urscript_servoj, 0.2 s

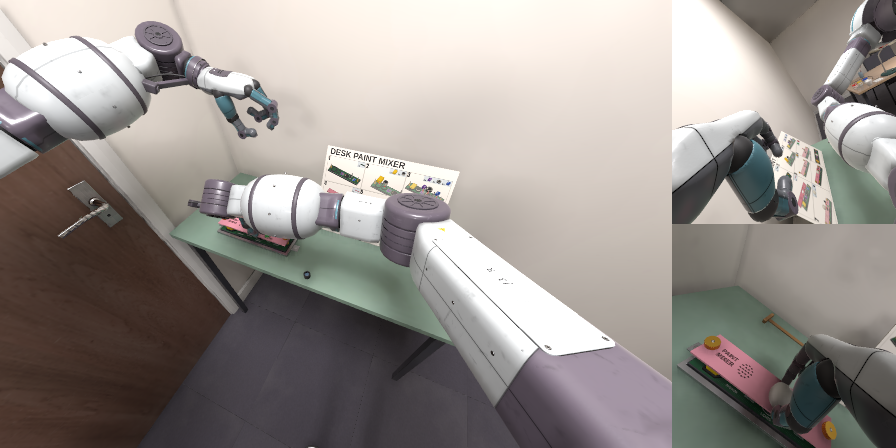R joints 92 -11 -92 75 -146 89 -85, 664 359 64, -1 0 -100, 99 -12 -1, 22, tips 21 29 153, 22 87 155, 9 56 79. L joints 103 61 -71 86 141 -74 -69, 711 279 383, 1 -42 -91, -1 91 -42, 20, tips 24 -30 133, 25 -87 135, 9 -54 92. Torso joints 485. Base. Head 9 48. Camera 191 13 648, 67 11 -74, 16 -99 0
servoj([1.6016, -0.1879, -1.6096, 1.3091, -2.5494, 1.5569, -1.4856]) # right
rq_move(208) # right
set_thumb([0.021, 0.029, 0.153]) # right
set_index([0.022, 0.087, 0.155]) # right
set_middle([0.009, 0.056, 0.079]) # right
servoj([1.7916, 1.0729, -1.2322, 1.5011, 2.4630, -1.2961, -1.2053]) # left
rq_move(211) # left
set_thumb([0.024, -0.030, 0.133]) # left
set_index([0.025, -0.087, 0.135]) # left
set_middle([0.009, -0.054, 0.092]) # left
set_torso([0.485])
set_base([0.000, 0.000, 0.0000])
set_head([0.1576, 0.8320])

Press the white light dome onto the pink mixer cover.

servoj([1.6029, -0.1876, -1.6090, 1.3101, -2.5476, 1.5588, -1.4854]) # right
rq_move(241) # right
set_thumb([0.023, 0.052, 0.148]) # right
set_index([0.026, 0.065, 0.149]) # right
set_middle([0.009, 0.055, 0.079]) # right
set_thumb([0.024, -0.029, 0.133]) # left
set_index([0.026, -0.087, 0.136]) # left
set_middle([0.009, -0.054, 0.093]) # left
set_base([0.000, 0.000, 0.0001])
set_head([0.1560, 0.8327])
